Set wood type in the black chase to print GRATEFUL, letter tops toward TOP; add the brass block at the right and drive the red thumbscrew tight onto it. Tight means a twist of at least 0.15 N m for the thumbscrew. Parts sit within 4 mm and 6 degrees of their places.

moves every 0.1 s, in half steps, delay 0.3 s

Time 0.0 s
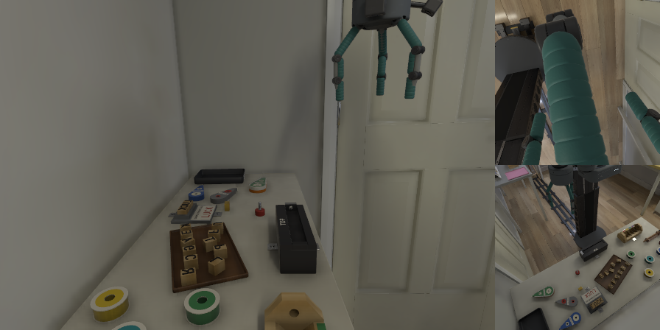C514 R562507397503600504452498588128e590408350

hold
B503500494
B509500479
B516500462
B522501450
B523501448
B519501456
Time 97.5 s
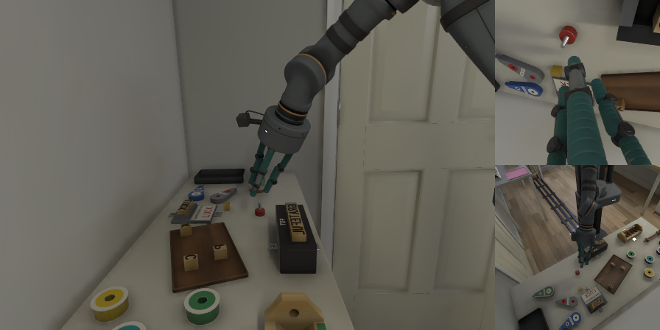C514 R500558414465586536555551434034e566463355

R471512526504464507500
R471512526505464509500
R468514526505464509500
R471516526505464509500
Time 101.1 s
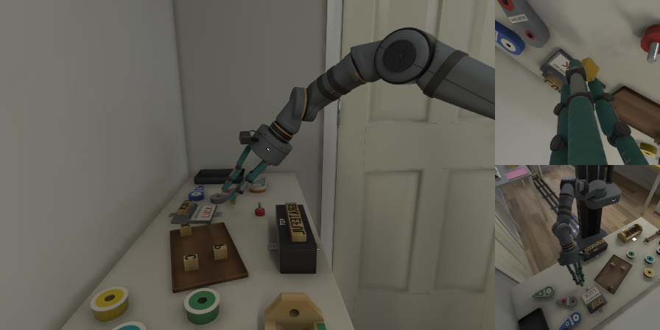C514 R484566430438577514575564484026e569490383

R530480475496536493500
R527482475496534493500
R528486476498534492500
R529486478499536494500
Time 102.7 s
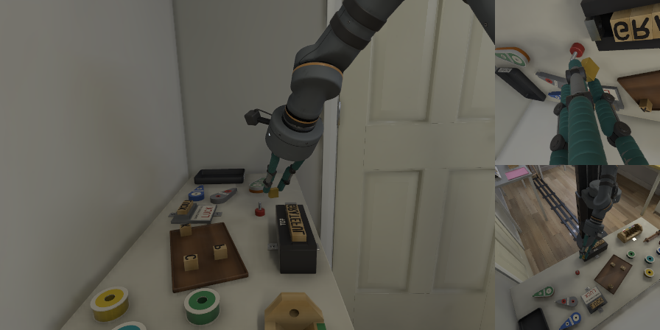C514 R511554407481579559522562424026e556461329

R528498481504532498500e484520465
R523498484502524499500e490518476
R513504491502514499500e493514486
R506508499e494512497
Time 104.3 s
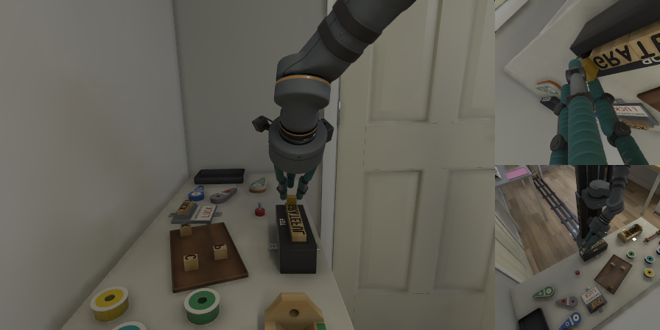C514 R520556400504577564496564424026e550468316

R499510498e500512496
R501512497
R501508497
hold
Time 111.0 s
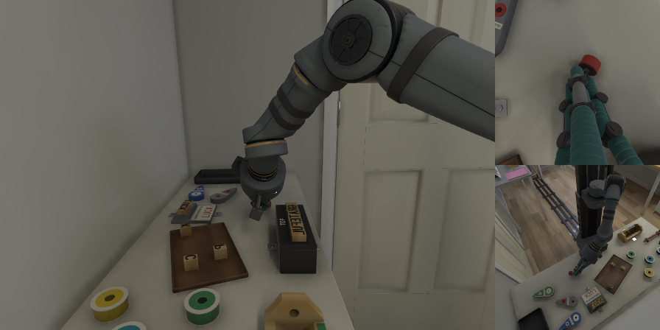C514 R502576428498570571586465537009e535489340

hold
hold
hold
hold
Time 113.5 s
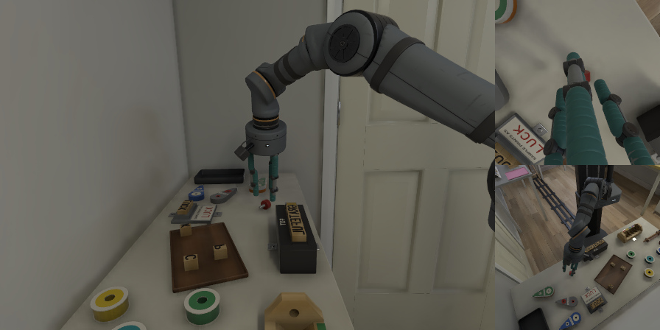C514 R507568434501595530600500498043e542486366

R502500504495504503500
R501502502498502501500
hold
hold
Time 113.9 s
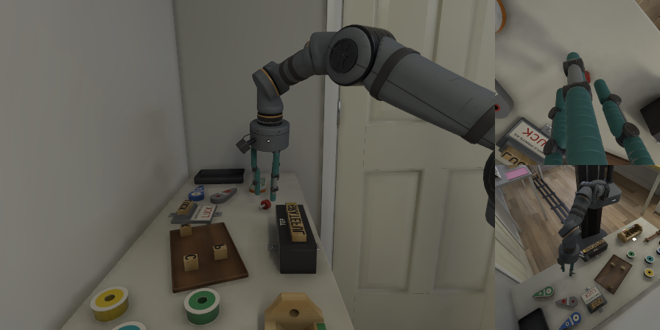C514 R509568435497598520599506487043e545490372

R501504502500506500500
R502514504500510500500
R502522504
R500524500
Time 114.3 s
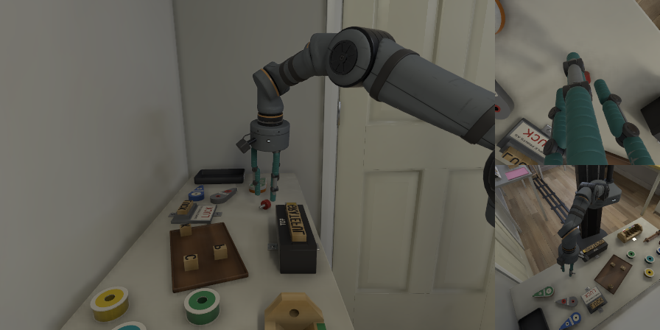C514 R509569435497598520599506486043e545490373

R500524500
R500522500502500499484
R500514500
R500506500500500500500
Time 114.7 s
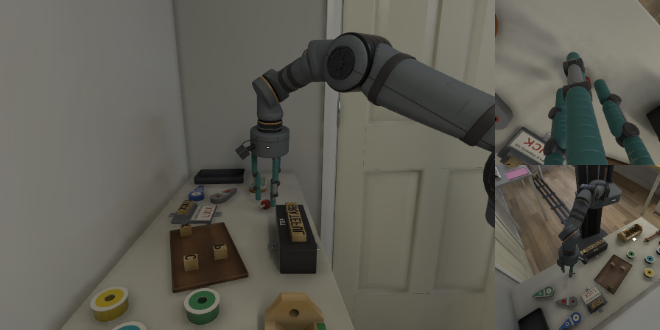C514 R509573436498598520598506482043e544492373

hold
hold
hold
R500500500500500500492
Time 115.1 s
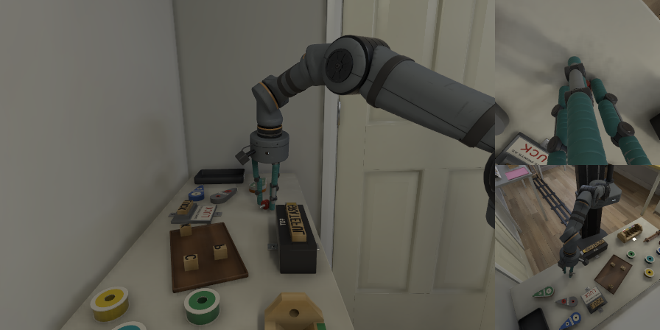C514 R509576436498598520598506482033e543493373

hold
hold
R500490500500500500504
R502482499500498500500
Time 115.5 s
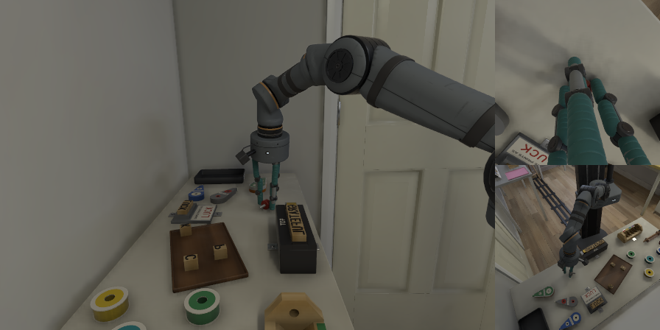C514 R509576436498598520598506482032e544493373

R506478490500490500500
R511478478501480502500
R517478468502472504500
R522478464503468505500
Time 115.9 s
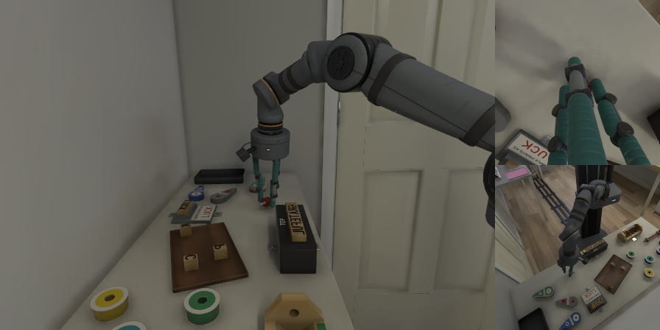C514 R509573435498598520598506483032e544492373

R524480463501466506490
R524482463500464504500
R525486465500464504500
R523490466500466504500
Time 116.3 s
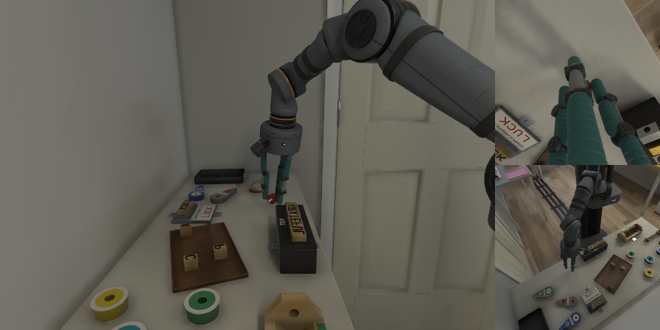C514 R513569429490597521599509506034e549481366

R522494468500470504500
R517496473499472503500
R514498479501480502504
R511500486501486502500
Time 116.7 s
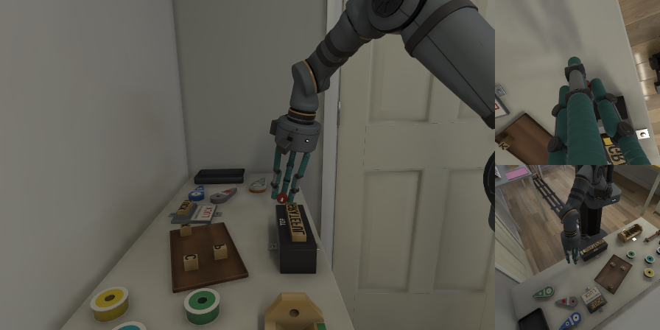C514 R518566421481596518594513532032e556472360

hold
hold
R500500500
hold
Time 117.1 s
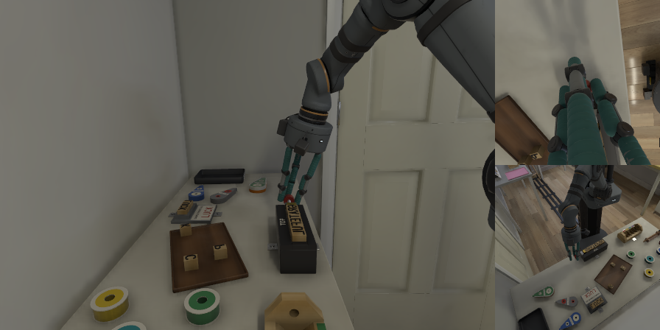C514 R521566417477596516588514544032e560468357

hold
hold
R499500494500498500500
R500498487
R500498487500498500500
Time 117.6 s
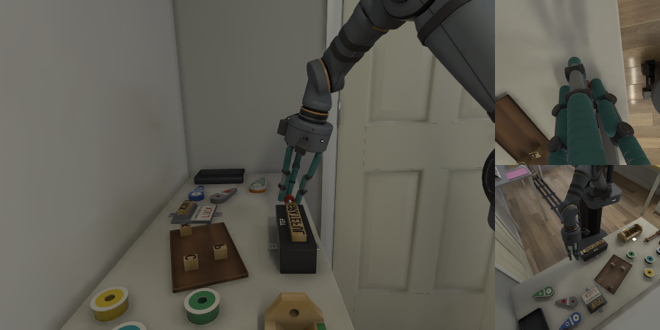C514 R521566417477596516589514544032e560468357

R500498491
R499500494
R499500494
R501500493
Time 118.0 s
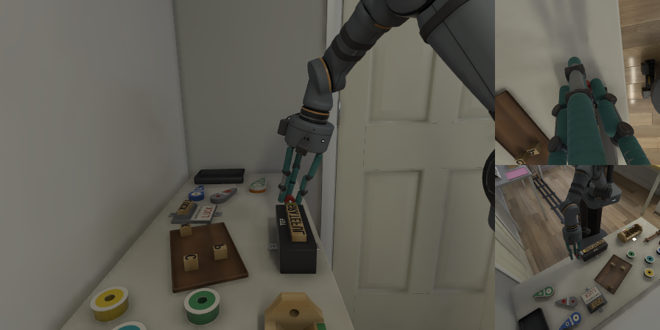C514 R521565415476596516588514545032e561467356

hold
R500500500
hold
hold
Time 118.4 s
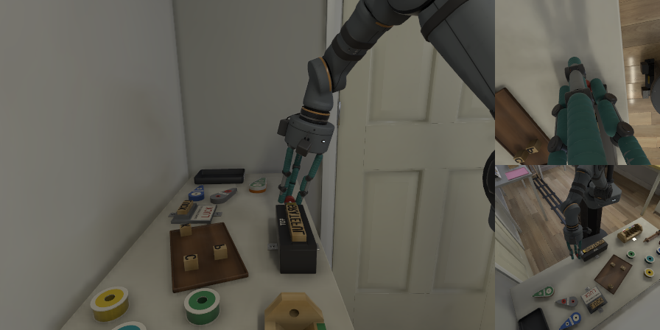C514 R521565414476596516588514546032e561467355

R500500496
R500500491499500498500
R499500489499500494500
R497500490500500487500
R499498494500500478500
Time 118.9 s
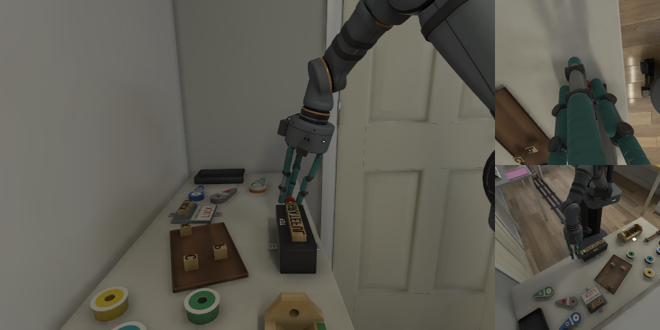C514 R521565413476596515588514546032e561467355

R497500495497498472500
R497500495497498472500
R498500496499500476500
R499500498500500487500
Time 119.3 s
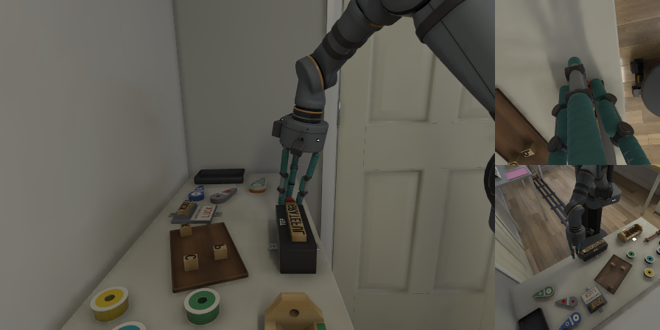C514 R521565412484598515589507545032e557468354

R501500502
hold
hold
hold
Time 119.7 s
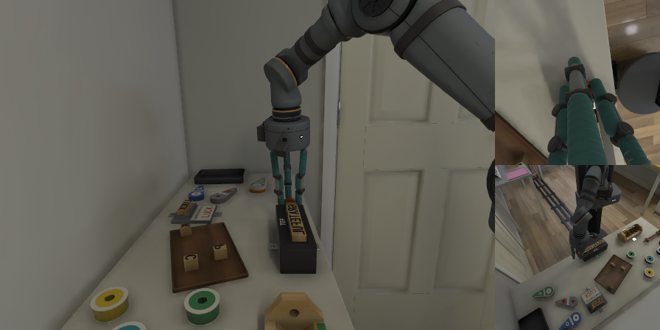C514 R520565412505599514589489545032e549473356

hold
R502500504
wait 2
R501500502
R502500499502500499510
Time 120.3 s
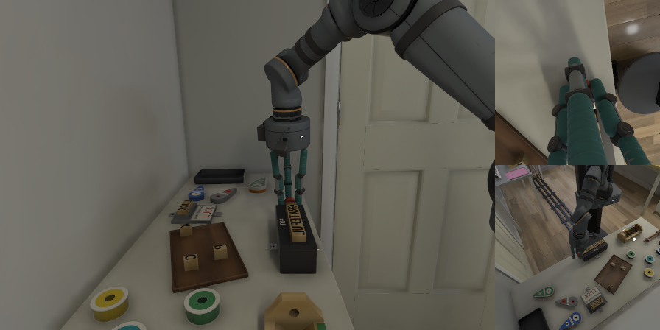C514 R520565412504599514589490545032e550473357

R502500499502500499505
hold
R499500498
R499500498496500500500
R500502504482500500500
R502506512472502503500
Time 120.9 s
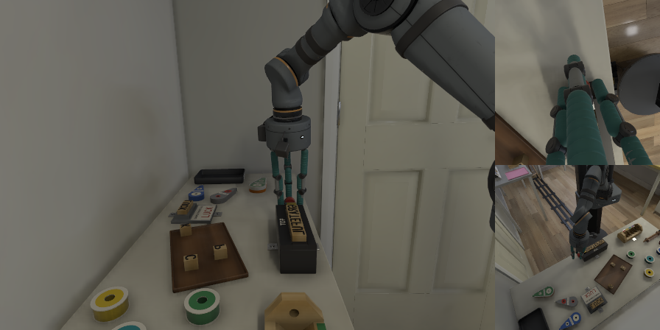C514 R520565412504599515589490545037e550473356

R506504511478502505500
R506500503492500506500
R506508499501500506500
R505522497501500506500
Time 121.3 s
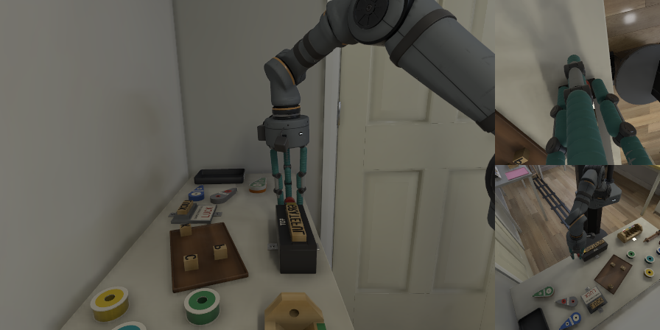C514 R521566413504600503589495545037e550477364

R504534500498500505500
R503532501498500505500
R496518500501500506500
R491502500501500506500
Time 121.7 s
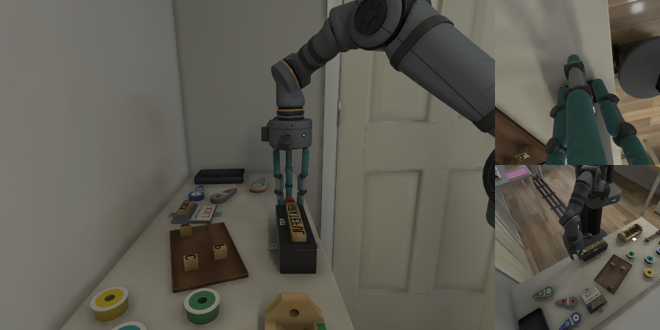C514 R521567413499600500589500545037e552477366

R491486500501500506500
R497474499501500506500
R500468500501500506500
R502468499501500506500
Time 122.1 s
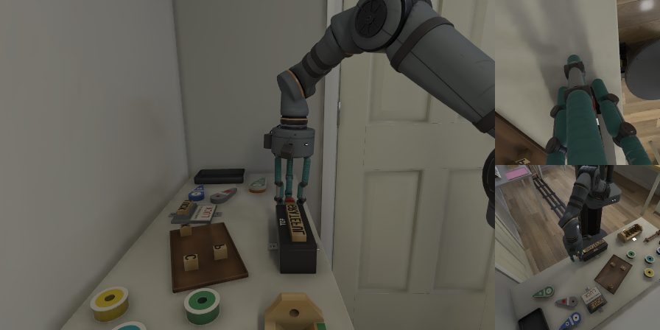C514 R520572413494600500589505545037e553477366

R508484498501500506500
R512500498499500507500
R508516498498500505500
R503526501500500504500
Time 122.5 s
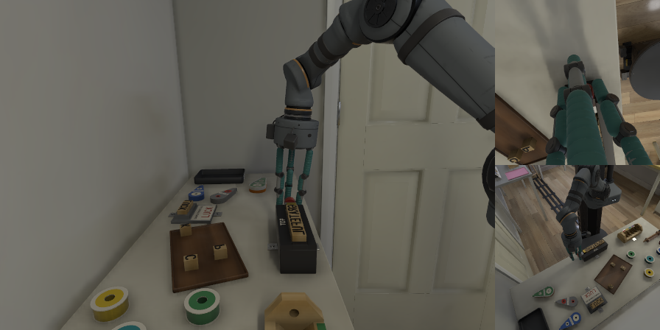C514 R520566413489599501589509546037e555474364

R500534500500500504500
R498532501500500504500
R494518501500500504500
R490502498501500506500
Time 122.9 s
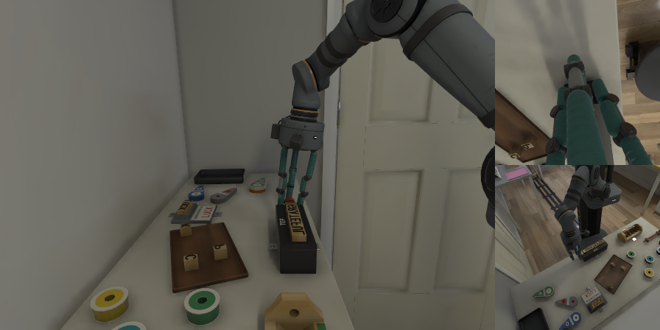C514 R521567413485599501588513546037e557473364

R493484499499498507500
R502474499499498507500
R504468500501500506500
R506470499501500506500
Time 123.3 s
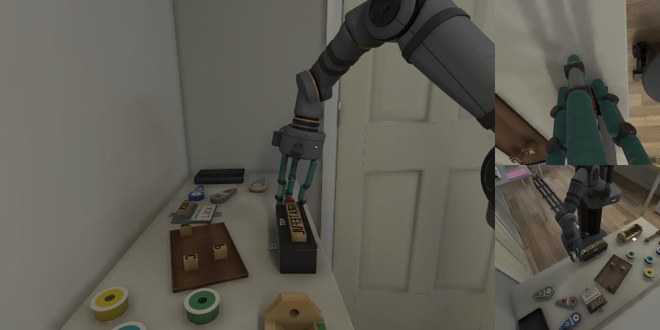C514 R519572413479598501587518545037e558474365

R510484497501500506500
R511500499499502507500
R506516499498500505500
R498526501500500504500
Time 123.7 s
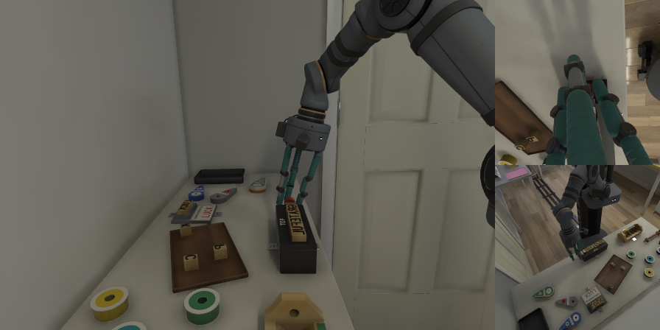C514 R520566413475597501586522546037e561471363

R496534500500500504500
R494532501500500504500
R491516500500500504500
R489500501501500506500
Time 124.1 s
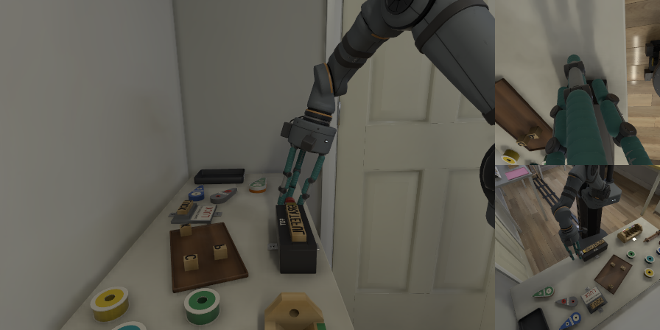C514 R521568413470595501585526546037e563471363

R496484500501498506500
R506474499501500506500
R509470500499500507500
R511472499499500507500
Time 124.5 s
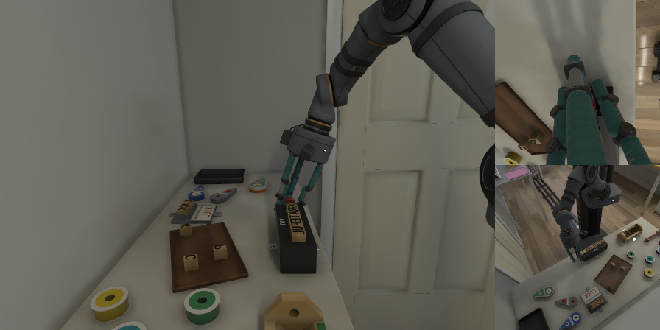C514 R518571413465594502584530546037e562472365

R511486499501500506500
R512502498501500506500
R504516498498500505500
R495526503498500505500
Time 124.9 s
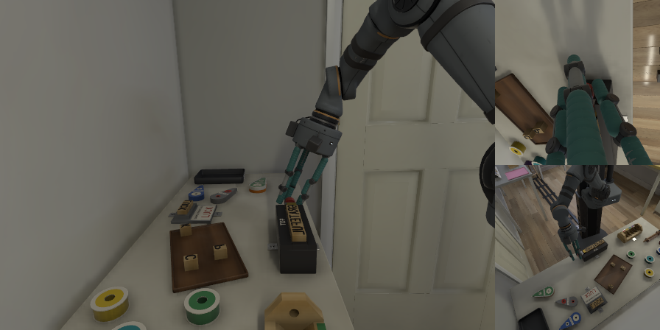C514 R520566413461592502582534546037e566469363

R489532501500500504500
R489530501501500506500
R488514499501500506500
R489498501500500504500
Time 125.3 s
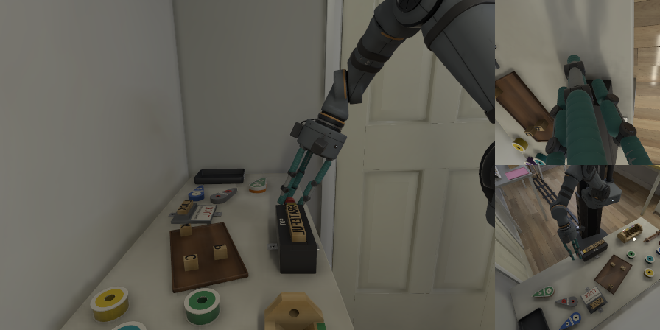C514 R520568413456590502580538546037e567470364

R497484499500500504500
R508476498501500506500
R514470497501500506500
R514472497499500507500
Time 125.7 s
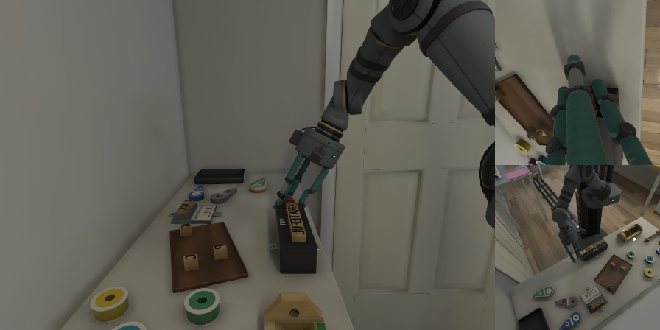C514 R518571413452588502578542546037e567472366

R512488498499500507500
R511504499499500507500
R502518499501500506500
R489524501500500504500
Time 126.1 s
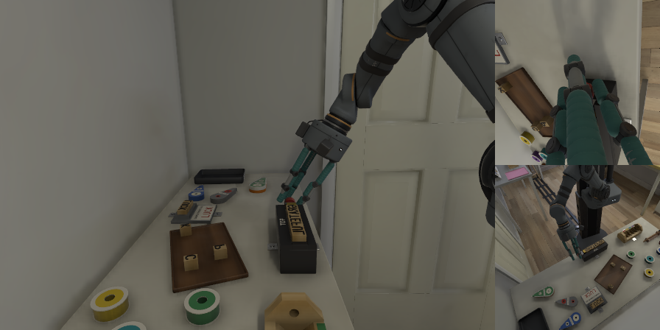C514 R520566413449586503577544547037e570469364

R485530501500500504500
R485528501500500504500
R487512500500500504500
R488496499501498506500
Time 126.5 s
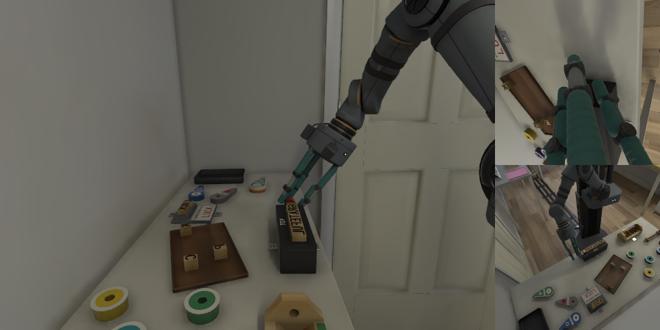C514 R520568412444582503574549547037e571470366

R499484498501498506500
R512478498501500506500
R518472500499500507500
R517474498498500505500
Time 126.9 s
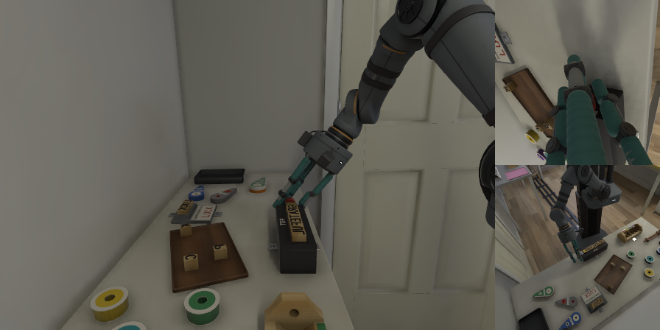C514 R517571413440580503571552547037e571472368

R510488497
R503502496501500502500
hold
R502504499
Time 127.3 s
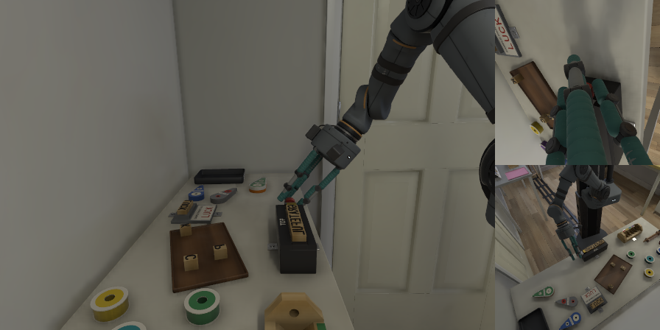C514 R521566412436577502569555547037e574470367

hold
hold
R504502503500502500500
R506504503
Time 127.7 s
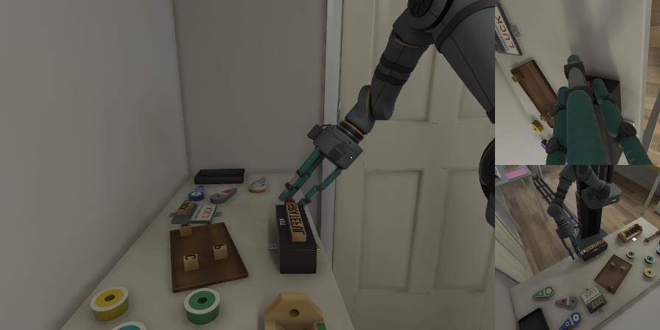C514 R521566412436576503568556547037e575470367

R497512504
R488522504
R483528502499500498500
R483526502
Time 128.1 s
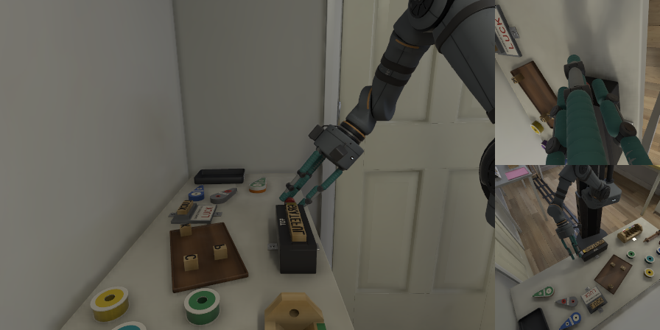C514 R522567412435576503568556547037e575471367

R485512501
R489496501
R502482499
R515476499
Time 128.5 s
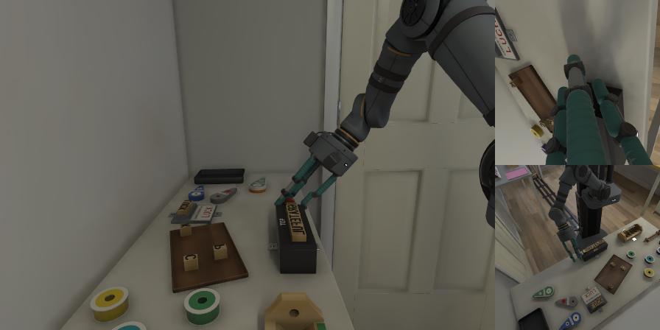C514 R518571412435576503569556546038e572473369

R518472500
R518476500
R515490499
R511504499
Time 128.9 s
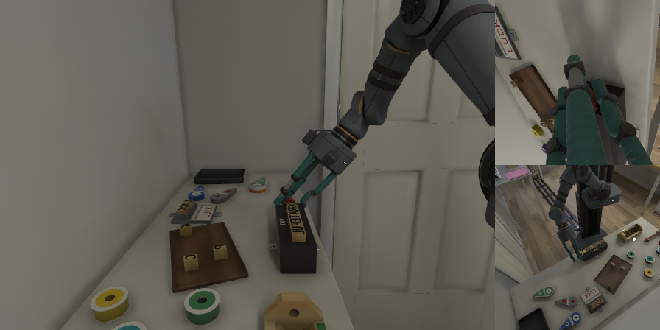C514 R519569412436577503569556546037e573472368

R498516501
R487524500
R482530500
R482526500
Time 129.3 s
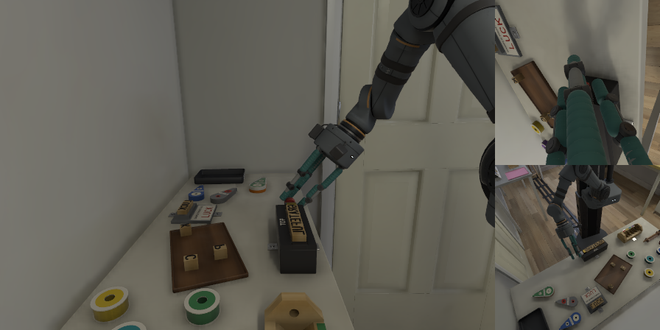C514 R522566412436577503569556546037e575470367

R485512501
R489496501
R500484500
R514478497
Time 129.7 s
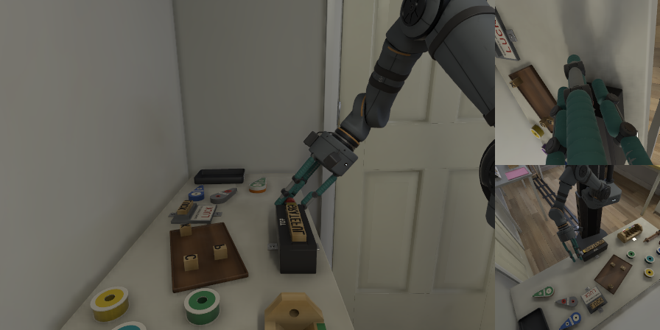C514 R518571412435576503569556546037e573473369

R519474497
R517476498
R515490499
R511504499
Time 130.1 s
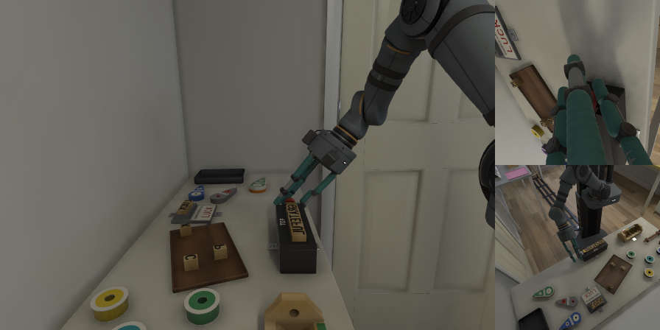C514 R519569412436577503569556547037e573472368

R500516500
R487524500
R482530500
R482526500
